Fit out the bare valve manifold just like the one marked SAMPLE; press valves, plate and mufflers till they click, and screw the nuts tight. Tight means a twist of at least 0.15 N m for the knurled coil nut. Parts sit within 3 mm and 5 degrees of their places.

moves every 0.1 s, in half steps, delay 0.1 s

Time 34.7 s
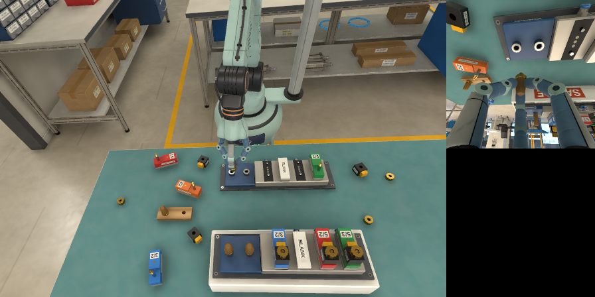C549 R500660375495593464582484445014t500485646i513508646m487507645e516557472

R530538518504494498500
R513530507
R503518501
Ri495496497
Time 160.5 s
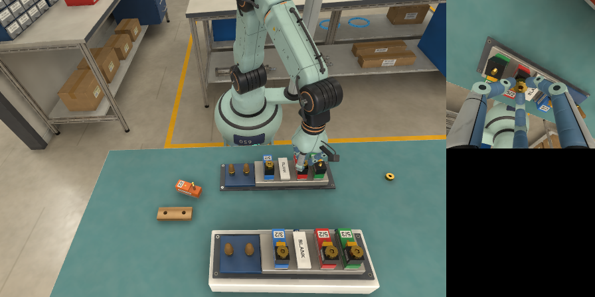C549 R550662371500600500404500527019t500482646i515509646m485508647e519563443

R500498500500584500500t500502499i497499499m503498499
R500498500500554500500t500499500i501500500m499500500
R500498500500524500500t500497500i503501500m497501500
Rt500497500i503502500m497502500
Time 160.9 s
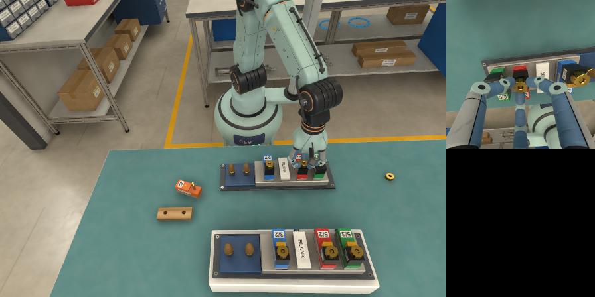C549 R550662371500600500424500565022t500481647i517509647m483509647e519563443

R500500500
Rm498502500
R500502500500498500500m499501499
R500500500500484500500
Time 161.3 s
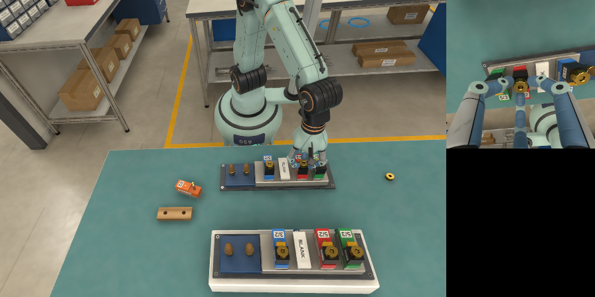C549 R550662371500600500424500565028t500478647i519511647m481511647e518563443

R500500500500464500500
R500500500498430501500t500499500
R500500500498398501500
R500500500500384500500
